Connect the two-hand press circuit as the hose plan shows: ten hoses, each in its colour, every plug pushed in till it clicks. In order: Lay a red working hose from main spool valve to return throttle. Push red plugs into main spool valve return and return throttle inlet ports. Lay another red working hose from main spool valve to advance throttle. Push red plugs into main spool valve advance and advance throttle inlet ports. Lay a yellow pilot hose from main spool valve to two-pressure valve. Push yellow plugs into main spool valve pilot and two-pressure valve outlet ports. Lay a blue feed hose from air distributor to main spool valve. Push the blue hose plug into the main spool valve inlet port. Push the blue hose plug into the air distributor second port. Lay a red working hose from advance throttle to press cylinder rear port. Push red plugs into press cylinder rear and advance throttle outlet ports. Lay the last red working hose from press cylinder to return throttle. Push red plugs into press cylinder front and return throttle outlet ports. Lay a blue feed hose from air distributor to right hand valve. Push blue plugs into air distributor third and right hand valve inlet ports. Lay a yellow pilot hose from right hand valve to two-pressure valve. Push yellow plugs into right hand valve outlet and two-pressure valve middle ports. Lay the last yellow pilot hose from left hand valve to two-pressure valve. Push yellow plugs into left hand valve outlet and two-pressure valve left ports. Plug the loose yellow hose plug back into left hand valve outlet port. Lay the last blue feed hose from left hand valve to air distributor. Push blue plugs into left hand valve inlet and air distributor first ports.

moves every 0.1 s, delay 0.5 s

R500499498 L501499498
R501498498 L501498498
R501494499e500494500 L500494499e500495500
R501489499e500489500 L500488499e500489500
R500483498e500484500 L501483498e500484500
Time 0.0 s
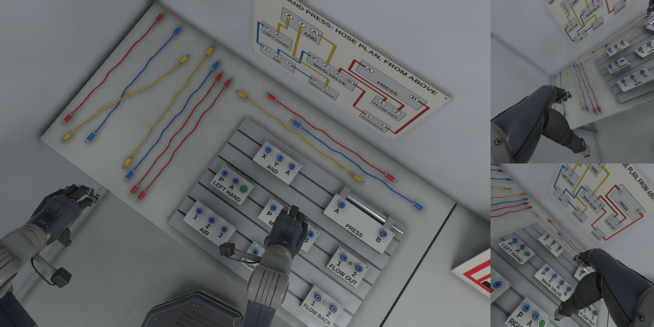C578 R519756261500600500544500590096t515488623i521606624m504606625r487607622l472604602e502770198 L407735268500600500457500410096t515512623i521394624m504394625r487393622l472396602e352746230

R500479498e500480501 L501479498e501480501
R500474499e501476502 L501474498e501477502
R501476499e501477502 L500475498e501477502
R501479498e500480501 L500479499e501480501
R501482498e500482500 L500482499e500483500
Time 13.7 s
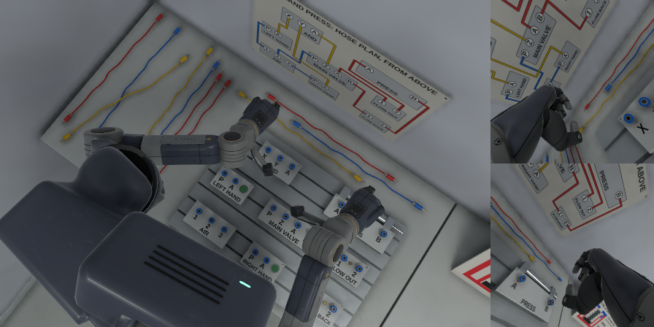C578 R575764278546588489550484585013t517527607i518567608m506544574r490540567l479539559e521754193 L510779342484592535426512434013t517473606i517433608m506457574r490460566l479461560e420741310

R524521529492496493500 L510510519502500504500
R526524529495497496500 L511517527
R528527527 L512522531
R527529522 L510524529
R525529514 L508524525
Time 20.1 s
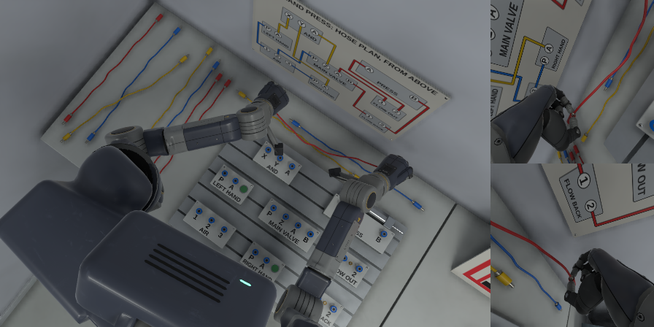C578 R603785299547588490554481582003t517533607i519557608m506545563r490543556l478542551e528754213 L516783350480595525420498440002t518466607i519443608m506455563r490457556l478458551e429744310

R492478474514506510500 L530480474487504491500
R492478474514506509500 L530480473487505491500l500500501
R492478474514507509500 L529480473488505491500t501496498i501504498
R492479474514507509500 L529480474488504491500t501497498
R492479474514507509500 L530481474488504491500m500500501e518495508
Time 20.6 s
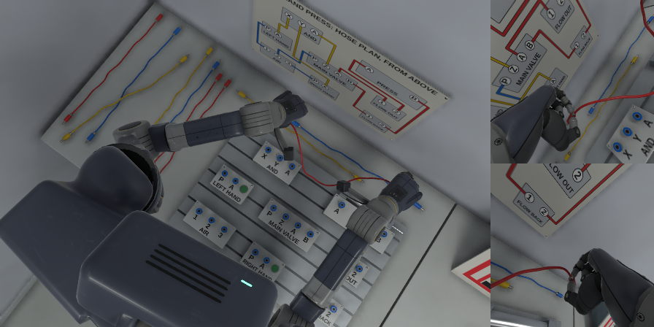C578 R599772287531595510569471566002t517533607i518557608m506545562r490543556l478542551e522754202 L531771334497600502415499448002t518466606i519443608m506455563r490457556l478458551e437743315

R492479474514507510500t502509495i502492496 L530481474488504491500t500496498e518495508
R492479474514507510500t502510495i502491495 L530481474488504491500t500495498i500505498l501500500e518496505
R492480474514507509500 L530481473487504491500t501494497i501506497m500500499e519496504
R492481475514507509500t501509495 L529481474487504491500t501495497i501505497
R492482477514506509500t501506496i501494497 L528481474488504490500t501494497i501506497
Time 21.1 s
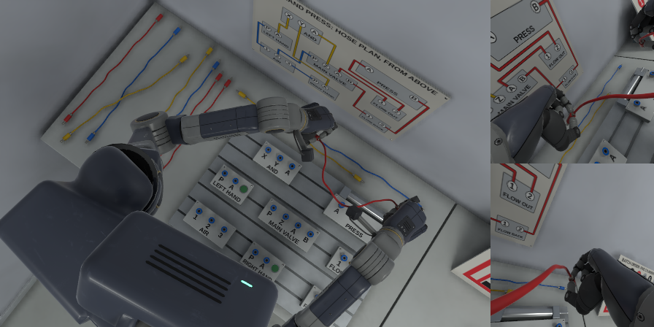C578 R594760274517593533582468548002t517533607i518557608m506545562r490543556l478542551e514753191 L549760319512597478411501455002t518466606i519443608m506455563r490457556l478458551e448741320

R492483479514506509500t500505497i500495498 L528482475488504490500t500493497i501507497
R493485480514507509500i500496498 L526484478488504491500t500492496i501508496l500500499
R494487482513507509500m500500501l500500501 L522486481488504491500t501491495
R495489485512505508500 L518488483490503492500
R495491488510504506500 L515491486492502494500
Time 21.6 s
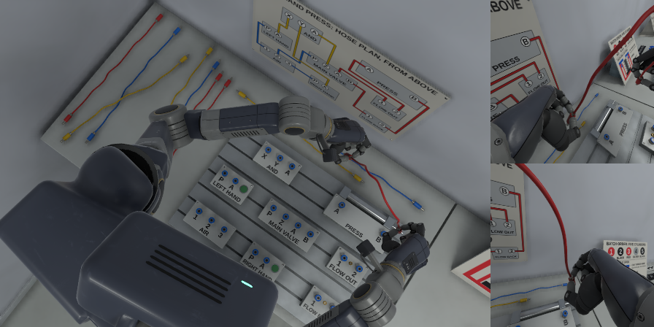C578 R589748261507583556592473528002t517533607i519557608m506545562r490543556l478542551e504749183 L567749303525586455408507462002t518466606i519443607m506455563r490457556l478458551e458738322

R496494492505503504500 L508494493495501496500t501493496
R498498497 Lt500496498i501505498m500499500e501498503
L499500500i501504498
Ll500500501
Lm500500501
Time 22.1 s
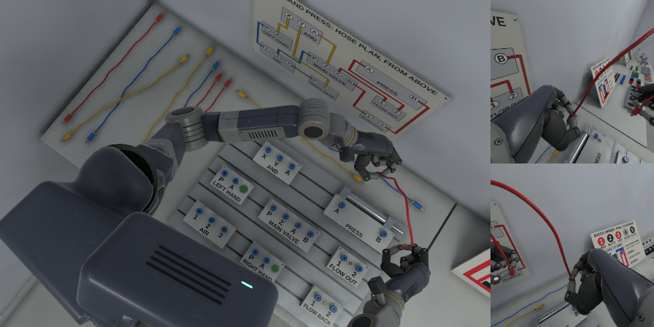C578 R586740252502567574598484512003t517533607i518557608m506545563r490543556l478542551e494744180 L580740292533569436407514467002t518466606i518443608m506455563r490457556l478458551e466738320

hold
hold
L498500499
R498500500
hold
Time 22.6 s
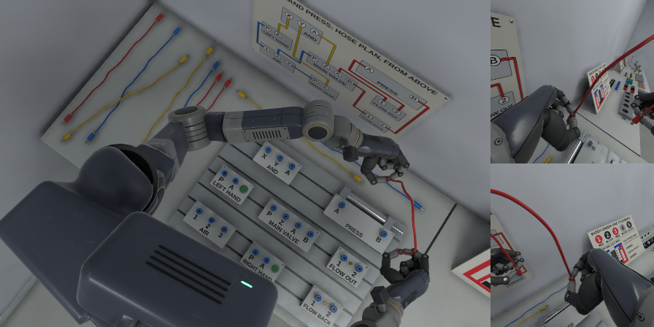C578 R586739251502565576599486509003t517533607i518557608m506545563r490543556l478542551e494744180 L582740291534567434407515467002t517466606i519443608m506455563r490457556l478458551e466738321

hold
hold
B496501500
B484503500
B469506499
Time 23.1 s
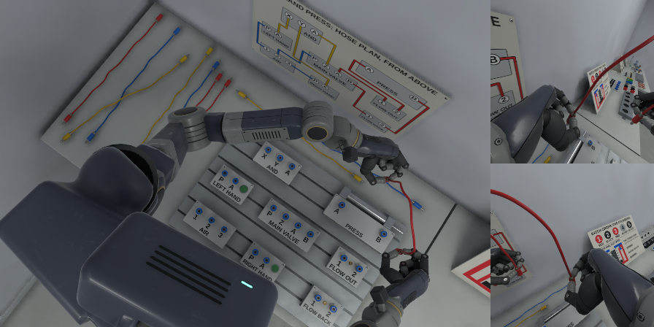C578 R585740251502565576599486509003t517533607i518557608m506545563r490543556l478542551e494744180 L581740290534567434407515467002t517466606i519443608m506455563r490457556l478458551e466738320

B457509499
B452510499
B454509499
B463507499
B477504500
hold
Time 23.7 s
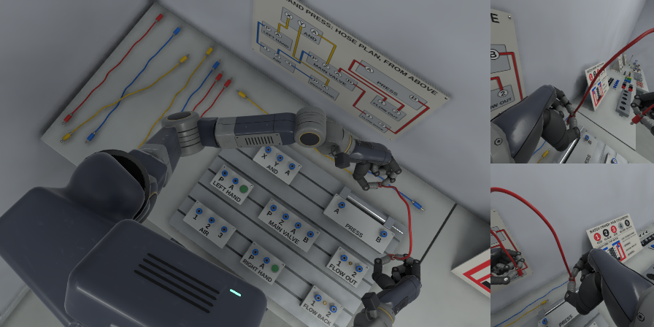C578 R576740245502565576599487509003t517533607i518557608m506545563r490543556l478542551e483743172 L572740284534567434407514467002t517466606i519443608m506455563r490457556l478458551e456738313

L506503504500501501500
hold
hold
hold
hold
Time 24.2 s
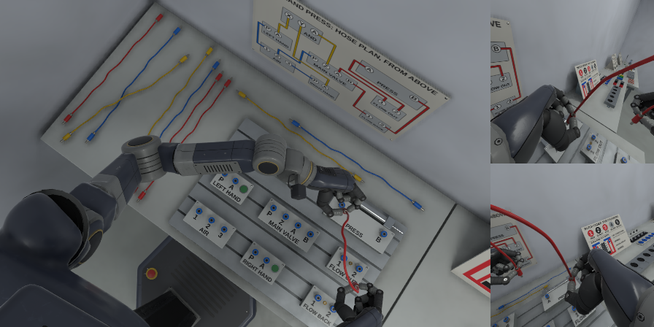C578 R560739233503565576599486509003t517533607i518557608m506545563r490543556l478542551e470744163 L556739272534567434407515467002t517466606i519443608m506455563r490457556l478458551e442738304

hold
hold
hold
hold
hold
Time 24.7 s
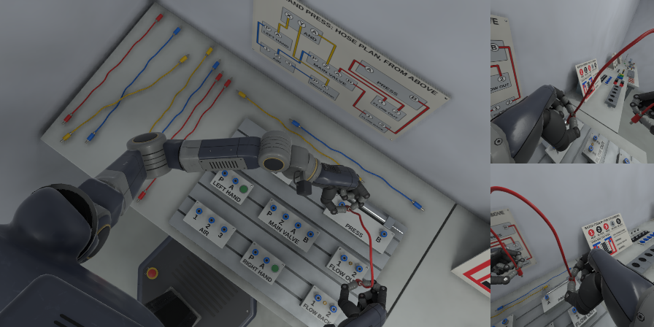C578 R561739234502565576599486509003t517533607i518557608m506545563r490543556l478542551e470744163 L558739273533567434406515468002t517466606i519443608m506455563r490457556l478458551e443738304

hold
hold
hold
hold
hold
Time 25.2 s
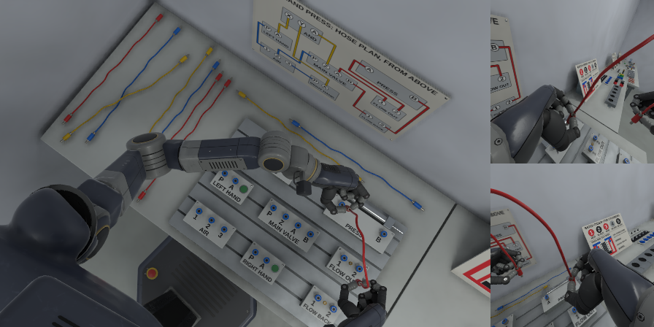C578 R562740235502565576599486509003t517533607i518557608m506545563r490543556l478542551e470744163 L558740273533567434406515468002t517466606i519443608m506455563r490457556l478458551e443737304

hold
hold
hold
hold
hold
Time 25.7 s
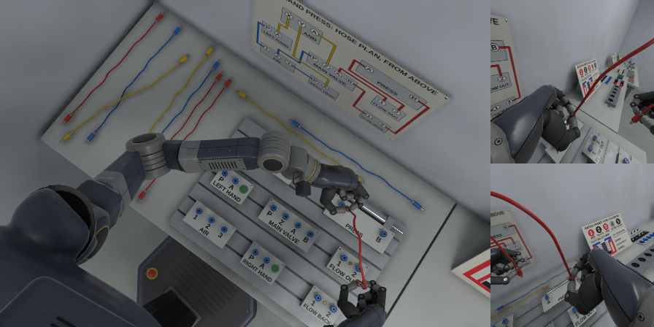C578 R562740234502565576599486509003t517533607i518557608m506545563r490543556l478542551e470744163 L558740273533567434406515468002t517466606i519443608m506455563r490457556l478458551e443737304

hold
R492506491 L497511498498500501500
R484513482499499501500 L496523497497500501500
R478520475499499502500t500504498i501495497r500500501 L494531495496501501500
R475525472499499503500 L492536493495501502500
R475532473498499503500 L489540490494501503500
R478538477498499503500 L488542489494501503500t501497498
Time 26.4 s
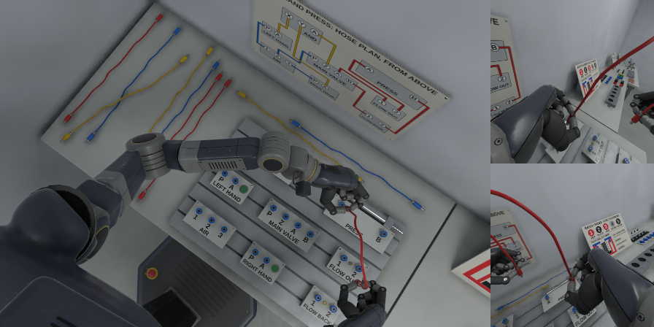C578 R561741233502565576599486509003t517533607i518557608m506545563r490543556l478542551e468742161 L558742273533566433406513468002t517466606i519443608m506455563r490457556l478458551e442738303

R486544485498499503500 L487542488495500503500e487511483
R494547494498499502500 L486541487496500502500e487510483
R501546502499499502500 L487537487497501501500
R505542506499499502500t500506497i501494496r500500499 L488533489498501500500
R505536506t501507497i502493496 L491529492
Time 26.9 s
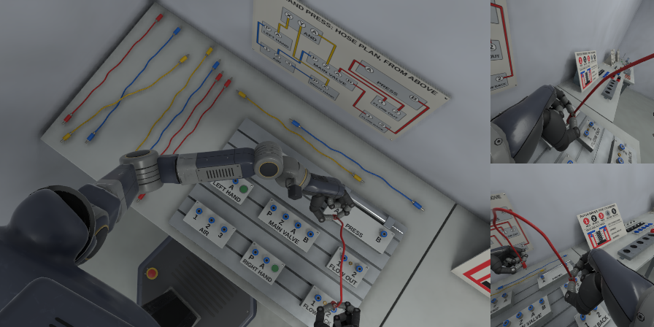C578 R548757219497567574599492511003t516533607i518557608m506545563r490543557l478542552e452722148 L553762269529561426405506468002t517466606i519443608m506455563r490457556l478458551e436745294

R503530504501499499500t501508496i502492495 L493525494500500499500
R501524502t501507497i501493496m500501499l501500499 L495519496500501499500
R500517500501499499500t501504498i500495498 L497514499500501499500
R499509499 L499508500
Rm500500501
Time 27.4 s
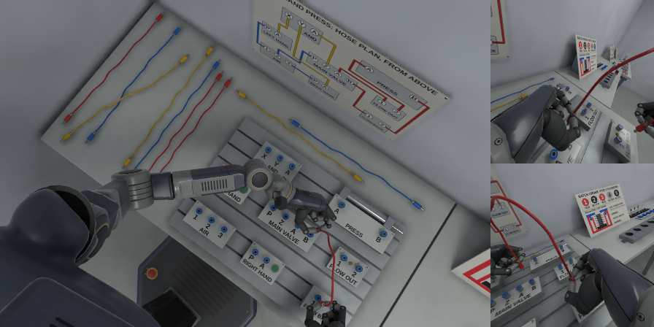C578 R549781220493569572599496513003t516533607i519557608m506545563r490543556l478542551e458728148 L547782263527557422405503469002t518466606i519443608m506455563r490457556l478458551e431750285

R499499500l500500501
Ri501495497m500499501
hold
hold
hold
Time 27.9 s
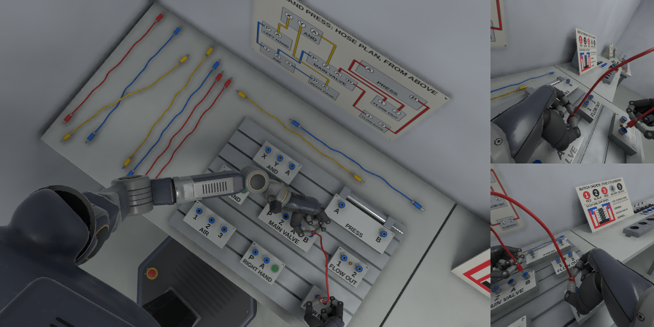C578 R549789220493568573599494515003t517533607i518557608m506546563r490543556l478542551e460731150 L546789262527556422405504470002t518466606i519443608m506455563r490457556l478458551e431751283

hold
hold
L499499500
hold
hold
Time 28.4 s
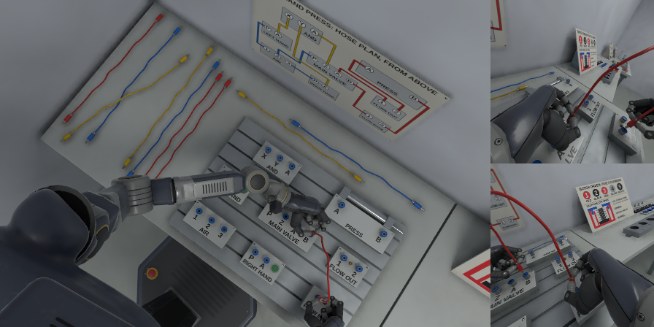C578 R549789220493568573599494515003t517533607i519557608m506545564r490543556l478542551e460731150 L546789262527557422405504470002t518466606i519443608m506455563r490457556l478458551e431751283

R498502499 L500501498
R498504498 L500503497
R498506499 L499505498
R499506500 L499506499
R499504500 L499504499503500501500
R499502499 L499501500507500502500
R499501499499500500500 L498500501509500503500
Rt500506497 L498499500509500503500
Ri501494497 L499499500506500502500
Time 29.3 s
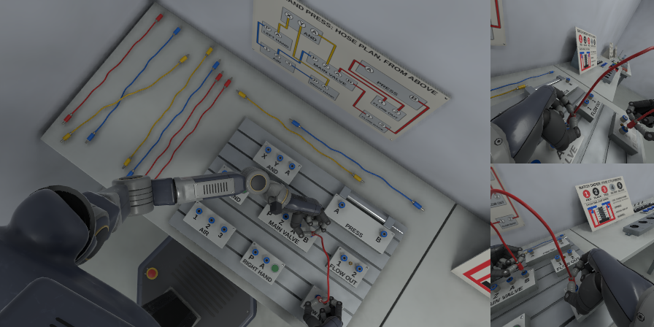C578 R549791220493568573599494515003t517533607i519557607m506545564r490543556l478542551e460732151 L546791261527556422405504470002t518466606i519443608m506455563r490457556l478458551e432751283

Rt500508496i502493496m500500499l501500500
Rt500509496i502492496
R500500500t500510495i502491495
R500500500t500508496i501492496
Rt500507496i500493496l500500499
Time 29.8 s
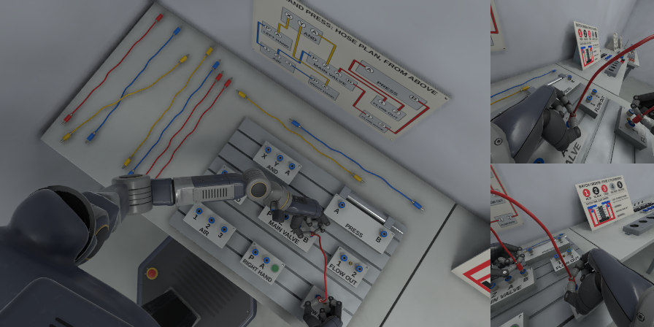C578 R549792220493568573599494515003t517533607i519557607m506545564r490543556l478542551e460732151 L546792261524568430405504470002t518466606i519443608m506455563r490457556l478458551e431750284

Rt500508496i500492496
Rt500509495i500491495
Rt500510495
Rt501510495
hold
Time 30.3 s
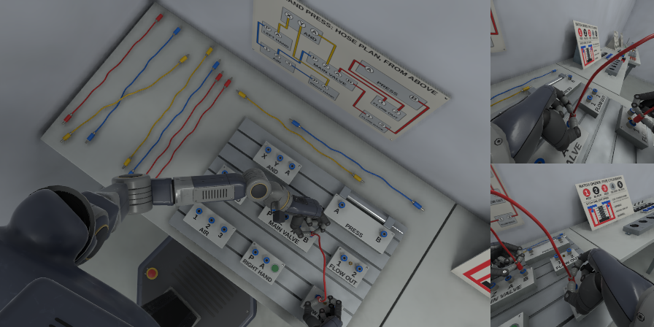C578 R549792220493568573599494515002t517533607i520557607m506545563r490543556l478542551e460732151 L546792262524568431405504471002t518466606i519443608m506455563r490457556l478458551e431750284

Rt501513493i503488493m500500501l500500501 L499500500t499495498i501506497r500501501l501501501
R499502500t502521487i504481487r500500501l501499501 L498502499t499491496i501509495m500501501
R499504500t503525483i505478483 L498505499t500489494i502511493m500501500l501500500
R499505500 L498506500t500488493i502512493r500499499
R499505500m500500499r500501499 L499506499t501485492i503514492m500500499
R500505500l500501499 L500505499t501483491i502516490l500500499
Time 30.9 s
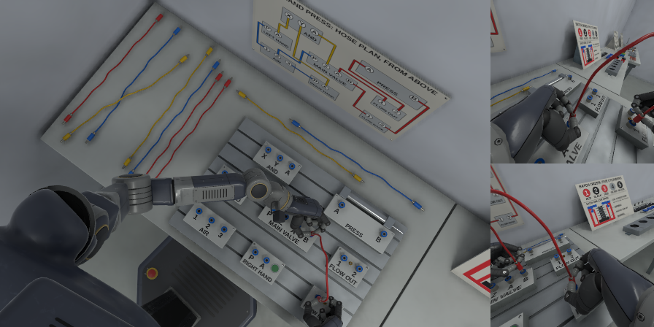C578 R549792220493568573599494515003t517533607i518557608m506545563r490543556l478542551e460732151 L546792262524568431405504471002t518466606i519443608m506455563r490457556l478458551e431750284

R500504500500500500500 Lt501481489i498516489m500499499
Lt503478486i503520485
R500504500 Lt503476484i505521483
hold
hold
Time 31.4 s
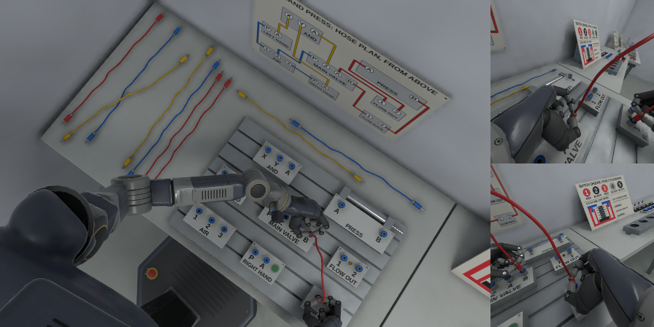C578 R549793220493568573599494515002t517534607i519557607m506545563r490543557l478541552e460732152 L545793261524568431405504471001t518466606i522444607m506456563r490457556l478458551e431751283

hold
hold
hold
hold
hold
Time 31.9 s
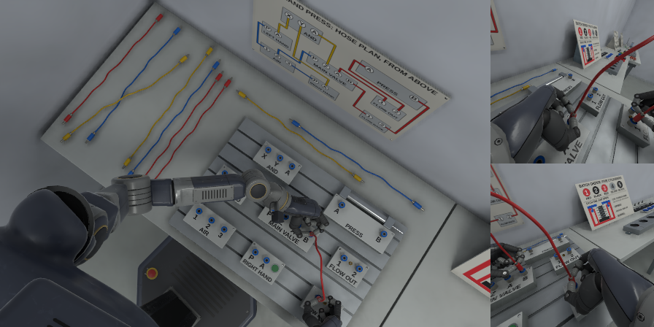C578 R549793220493568573599494515002t517534607i519557607m506545563r490543556l478542551e460732152 L545793261524568431405504470002t518466607i519443608m506455563r490457556l478458551e431751284

R500503500t503524484i505478484 Lt503477485i505521484
R500502500t501513493i502488493 Lt501488494i502511494
R500500500t500499500i500499500 L500501499t500501500i500501500e499499503
R500499500t500498500i500501500 L499499499t500502500i500498500
R499498500t500497500i500503500 L499497499t500503501i499497500
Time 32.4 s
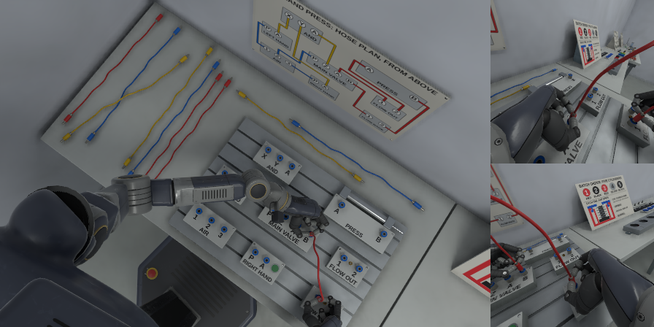C578 R549793220493568573599494515002t517534607i519557607m506545563r490543556l478542551e460732152 L545793261524568431405504470002t518466607i519443608m506455563r490457556l478458551e431751284

R499498500t500496500i500505500 Lt500504501i499496500
Rt500496500i499506500m500499503r500498502l500499502 Lt500504500i499494500m500501503r500502502l500501502
Rt500499499m500499507r500499503l500499503 L499499500t500501499m500502507r500501503l500501503
Rm500499509r500498507l501498506 Li499497500m500502507r500502507l501503504
Rr500500505l501499503 Lm500501507l501501505
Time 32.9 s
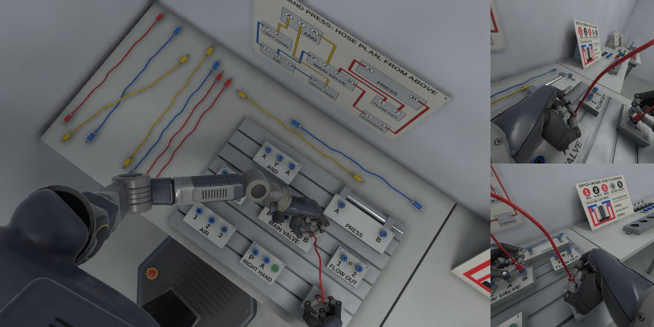C578 R549793220493568573599494515004t517532607i519557608m506545563r490543556l478542551e460732152 L545793261524568431405504471004t518468607i519442608m506455563r490457556l478458551e431750284

Rm500500505r500499503 Lm500500505r500500504
R499498499t501504500i501496500r500499504l500499504 L499498500t499495500i500504500m500499504r500501504l500500504
R499490500500500501500t501505500i501495500 L500490498500500501500i501505500
R499483501499500503500i500495500 L500483497499500502500i501505500
R499487500499500504500i500495500 L500486498499500502500t500498500i501505500
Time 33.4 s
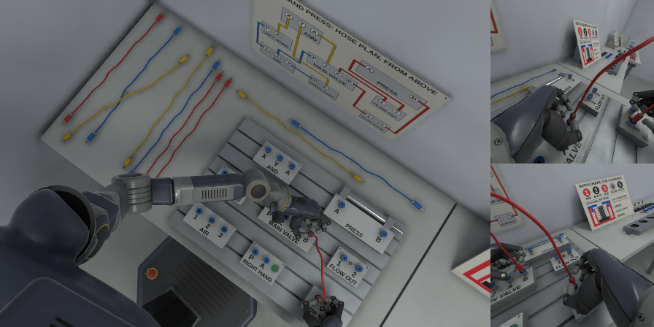C578 R549793220493568573599494515010t517529606i518564608m506543570r490541561l478540555e460732152 L545793261524568431405504471009t518471607i518436608m506457569r490459561l478461554e431750284

R499496499500500504500t500502500i501495500 Li500505500
R499499500500500502500i501495500e503500496 L499499499500500501500t500498500i500505500
R500500500t500502500i501495500e502499497 L499500499t500498500i500505500
R499502500t500503500i500495500 L499502499t500497499i501505499
R499504500i500495499 L499505499t500497500i501505499
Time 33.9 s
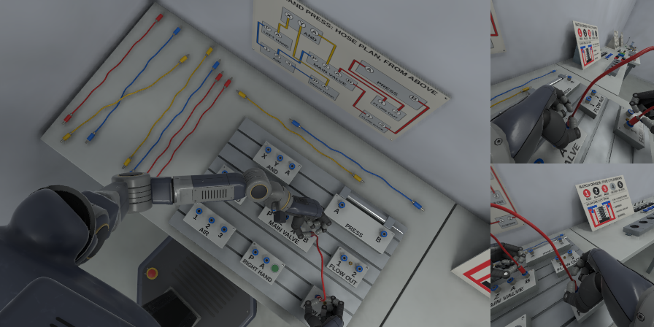C578 R549788220491569572599497515003t518534606i518559608m506543574r490540566l478539560e461730148 L546788261523568430404502470002t517466607i518441608m506456574r490460566l479461559e431750285

R499506500t500504500i501495499 L500507499t500497500i501505499
R499508500t499501500i500499500 L500508500t500496500i501505499
R499510500t500503498i501496498l501500499 L500509500t500497498i500503498r500500499
R500511500t500507496i501493495m500500497r500500497l501500497 L501511500t500494497i501506496m500500497r500500497l500499498
R500513500t500509495i502491494 L501514499t500491495i501509494l501500497
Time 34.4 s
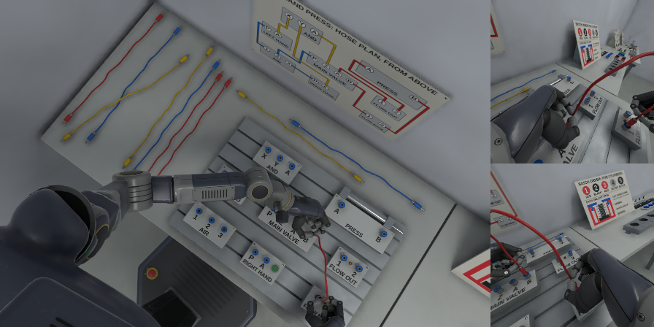C578 R549788221489568572599500515000t518537607i519552608m506543574r490540566l478539560e462731148 L546788261522568430405500470000t518463606i519447608m506456574r490460566l479461559e432750285

R500514500m500500497r500500497 L500515498m500500497r500500497l501499497
R499514500m500500497r500500497l501500497 L499514498m500500497r500500497l501499498
R499510501t499509497i501492496m500500497 L498514497t499495499i500505498m500500497r500500497l500500498
R499510499m500500497r500500497 L499514498t498497501i499504500m500500497l500500498
R501509498t499508498i501492497m500500497r500500497l500500498 L501510501m500500498r499499499
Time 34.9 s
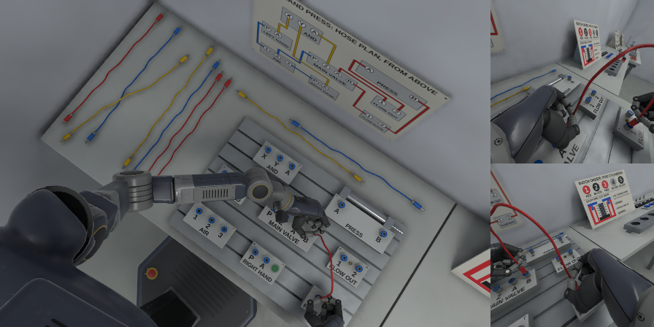C578 R549790221490568573599499515000t519537605i520551606m506543572r490540564l479539558e463732149 L546790261523567430405501470000t519462605i520449607m506456573r490460564l478460558e433749286

R502509497t498505500i499495499m500500497l500501498 L502510503
R503508496t498503500i498496499m500501498r500501499l500501499 L501509504l500500501
R501501497m500501500r499502500l500501501 L500503503t499496500m500500501
R499495497t499504499 L499496501
R499496499t499505498i501495498 L499496500
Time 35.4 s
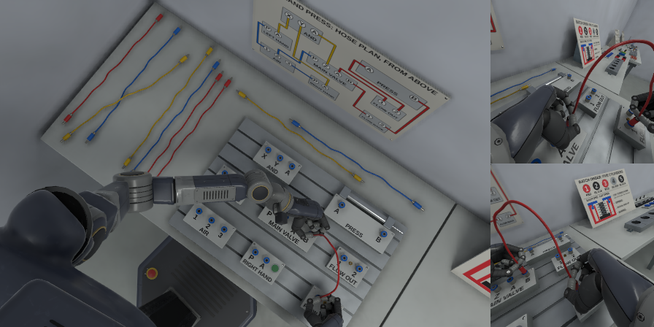C578 R549792221490568573599499514000t520538604i522551606m506543568r490540560l479539554e463732149 L546791260523568430405501470000t519462604i520449606m506456568r491460560l479460554e433749286

R499498500t499506498i501494497 Lt500495498i501504497
Rt499507497i501493496l500500499 Lt500494497i501505496m500500499r500499499l501500499
Rt499505498i501495497m500500498r500501498l500501498 Lt500493497i501506496
Rt499504498i501495497 Lm500500498r500499498l500499498
Rr500501498 Lt500495498i501505497m500500497r500499498
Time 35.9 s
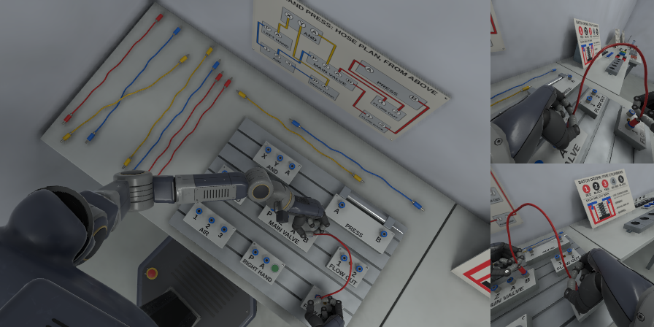C578 R549790221490569572599500515000t519537606i519551607m506544566r490541559l479540554e462731148 L546790261522568430405500470000t518463606i519450608m507456568r490459561l478460555e432750286

Lt500496498i501504497r500499498l500499498
Lm500499498r500499498
hold
hold
hold
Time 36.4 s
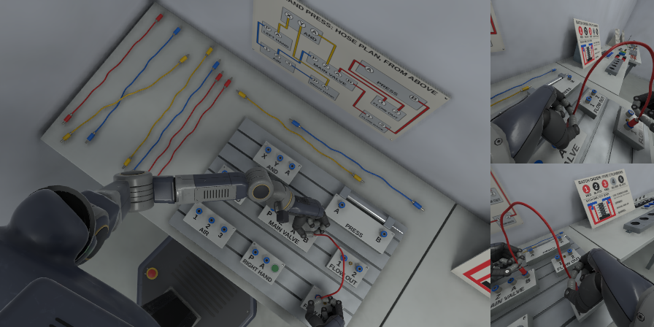C578 R549790221489568572599500515000t519537606i519551608m507544564r490542558l478541552e462731148 L546790261522568430405500470000t518462606i519449608m507456567r490458559l478459554e432750286

Rt499502498i500498498m500500501r500500501 Lt499497499i500502498m500500501r500500501
Rt499497500i500505499m500500502r500499504l500500502 Lt499503500i499494499m500499503r500501504l501501503
Rt499491501i499513500m500499507l501498506 Lt499509501i498487500m500500505l500501503
Rt499490501i498514500m500499505r500498507l500499504 Lt499510502i498486500m500501508r500502507l501502506
Rt499492501m500500506 Lt500509502i499489501r500501505l500501504
Rt499497500m500500505l500500502 Lt500504500m500501504r500501504l500501504
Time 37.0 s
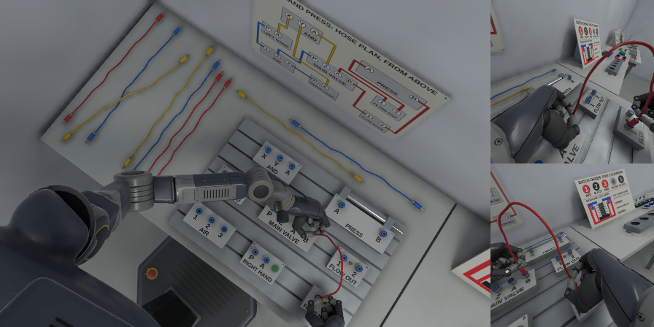C578 R549790221489568572599500515000t519537606i519551608m507544564r490543557l478541552e462731148 L546790261522568430405500470000t518462606i519449608m507455564r490458557l478459552e432750286

Rr500500502 Lt500501499i500499500m499501502r500500502l500500502
hold
Lm500500501
Rl500499501
R499495496 L498495503
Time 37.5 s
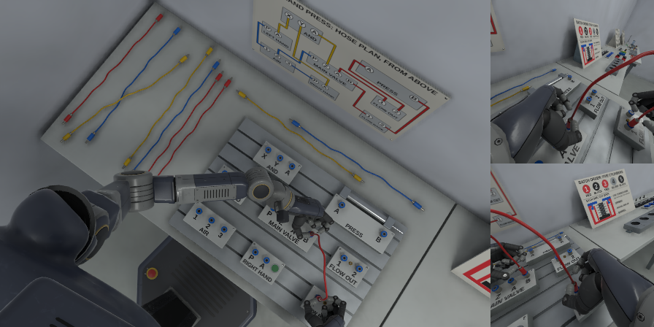C578 R549790221489568572599500515013t517527607i517566608m507543572r490540565l478540557e462731148 L546790261522568430405500470013t517473607i518433608m507456573r490460565l478461558e432750286

R500488490 L496488508
R498479485l501500501 L495479510e496498507
R495471484 L496470509
R492463485e488479488 L496462508
R491457487 L496456507
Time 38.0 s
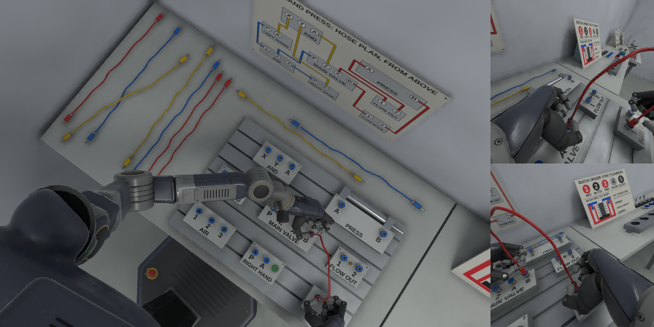C578 R549789220489568572599500515013t517527607i517567608m507543574r490540566l478539559e462731148 L546789262522568430404500470013t517473606i517433608m506457574r490460566l479461560e432750286

R493455497 L494455511
R498455512 L491457518
R504459525500499499500 L489461526
R508464534500498498500 L487465531500500500500e496489520
R511468538500496495500 L485468534502499501500
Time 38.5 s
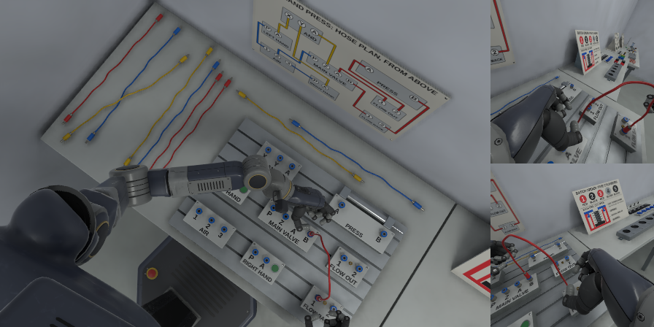C578 R547771212490569572599500515013t517527607i517567608m507543574r490540566l479539560e456721143 L544771267522568430405501470013t517473606i517433608m506457574r490460566l479461560e430748290

R512471540499493490500 L484470534506497503500
R512473540498491487500 L484470534508495504500
R512473540498490486500 L484470535508495504500
R511472540498490486500 L484471534508495504500
R511472540498491487500 L485471534509495504500
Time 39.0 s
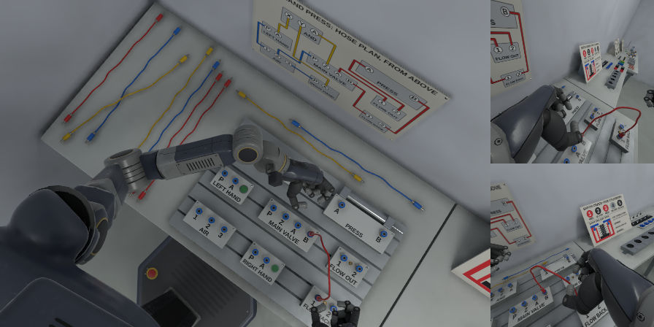C578 R550750226490569571598496518013t517527607i517567608m507543574r490540566l479539560e462730146 L538751282523569432405500469013t517473606i517433608m506457574r490460566l479461560e429744299

R512473540498491487500 L484471535509495504500e497476526
R512473541498490486500 L484471535508495504500
R511472540499490486500 L484471534508495504500
R511472539499490486500 L485471533509496504500
R511474536498491486500 L486473531509496504500
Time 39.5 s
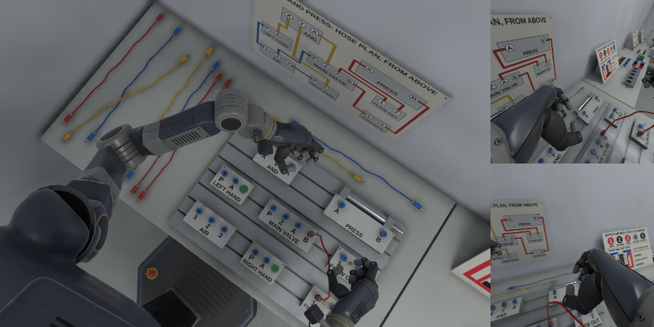C578 R557735249495574567589473536013t517527607i517567608m507543574r490540566l479539560e485750166 L530735302523581446409499459013t517473606i517433608m506457574r490460566l479461560e427735311

R509477533498491486500 L487476528509495504500
R508480528499491488500 L489479523508495503500e496478513
R507483523499493490500 L491482519506496502500
R504489514499495493500 L494488512504497502500
R502495504500498497500
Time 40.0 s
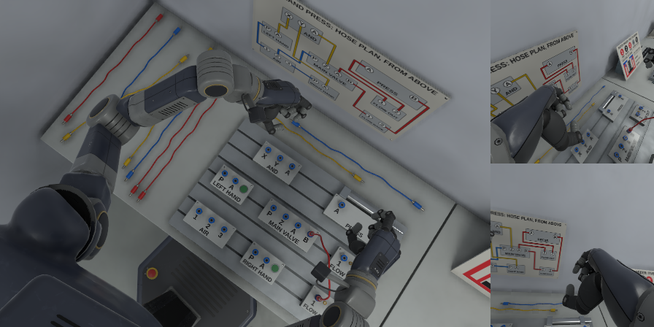C578 R564721271503577564571454553013t517527607i517567608m507543574r490540566l479539560e503754199 L521719322521590462413500451013t517473606i517433608m506457574r490460566l479461560e426721322

hold
hold
R499500499 L499499498
hold
B500500501
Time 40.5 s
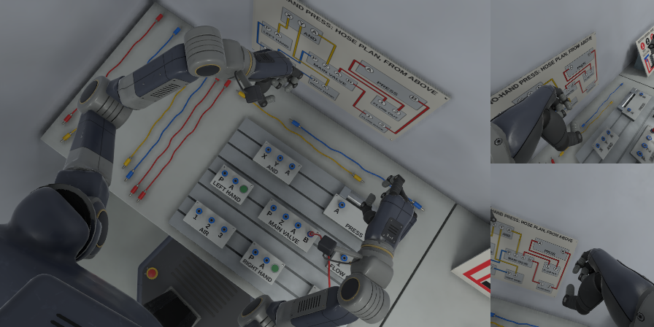C578 R567714282508578562556445562013t517527607i517567608m507543574r490540566l479539560e509750211 L517712332519594472416501445013t517473606i517433608m506457574r490460566l479461560e424713327

B501500507
B503499518
B506499531
L500500500 B508499542
B509499551
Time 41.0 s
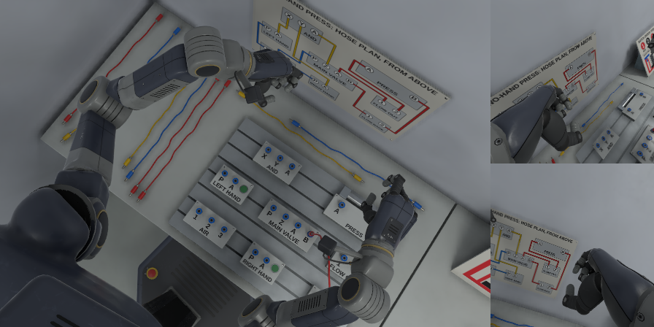C578 R567714282508578562556445561013t517527607i517567608m507543574r490540566l479539560e509750211 L517712332519594472416501445013t517473606i517433608m506457574r490460566l479461560e424713327

B511499560
B513499567
R499499498 B513498571
B513498574
B514499575
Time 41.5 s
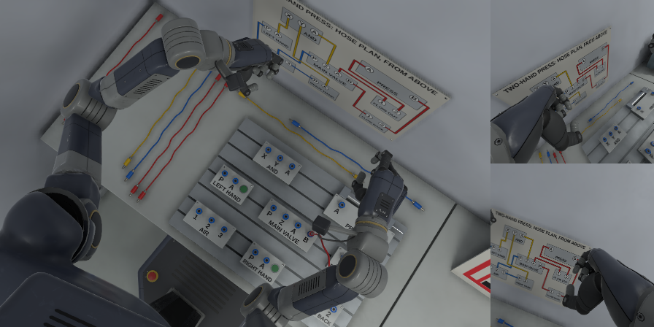C578 R560714299500578563548445568013t517527607i517567608m507543574r490540566l479539560e511750221 L503712342523594475424501435013t517473606i517433608m506457574r490460566l479461560e412713325

B514499574
B513499570
B512499565
B510499558
B509498550
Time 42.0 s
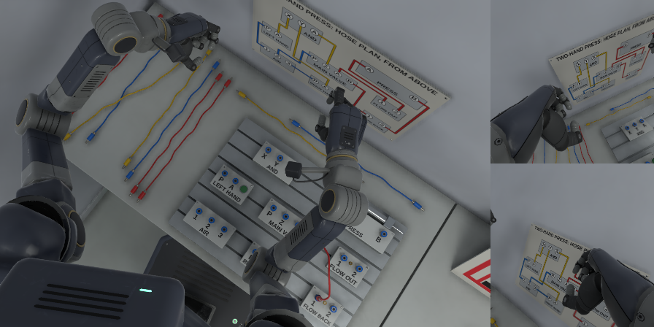C578 R536714331482578561528445579013t517527607i517567608m507543574r490540566l479539560e511750243 L470712357529594482445501416013t517473606i517433608m506457574r490460566l479461560e387713316

B507499539
B505499528
B503500516
hold
hold
